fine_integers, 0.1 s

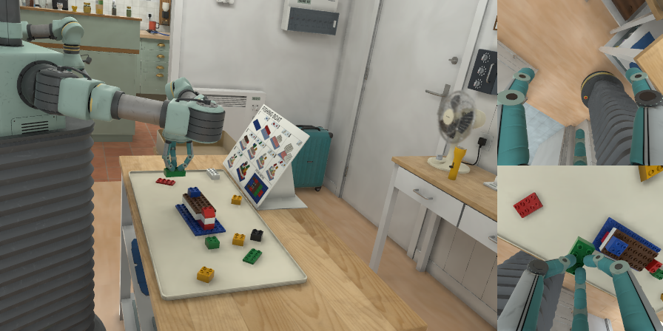R 397 -263 133, 0 0 -100, -42 -91 0, 14, tips 0 -16 146, 12 8 146, -12 8 146. L 416 408 230, 0 0 -100, 71 -71 0, 142, tips 0 82 147, 71 -41 147, -71 -41 147. Base. Camera -472 -1247 648, 73 58 -35, 65 -75 12
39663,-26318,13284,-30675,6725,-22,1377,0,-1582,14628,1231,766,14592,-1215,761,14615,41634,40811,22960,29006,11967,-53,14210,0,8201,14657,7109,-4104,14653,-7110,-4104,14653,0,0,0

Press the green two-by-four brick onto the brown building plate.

39555,-32903,13377,-30737,6458,-9,0,0,112,13729,-766,-436,13284,783,-442,13215,41644,40809,22952,29018,11970,-60,14210,0,8202,14656,7109,-4104,14653,-7110,-4104,14653,2,2,0
